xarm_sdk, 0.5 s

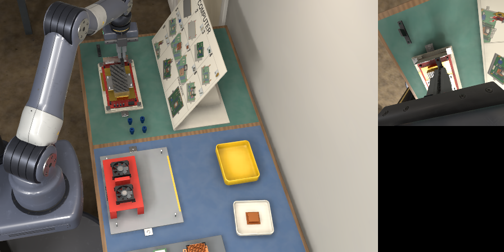R 362 470 906, 0 -1 -100, 100 0 0, 4. Base. Camera 236 -845 2269, 17 57 -80, 98 -21 6
arm.set_servo_cartesian([362.3, 469.6, 905.7, -179.7, 0.3, 89.9])
arm.set_gripper_position(27)
base.move(0.0, 0.0, 0.0)

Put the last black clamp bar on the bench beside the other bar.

arm.set_servo_cartesian([335.4, 573.5, 895.6, -179.7, 0.0, 89.8])
arm.set_gripper_position(0)
base.move(0.0, -0.1, 0.0)
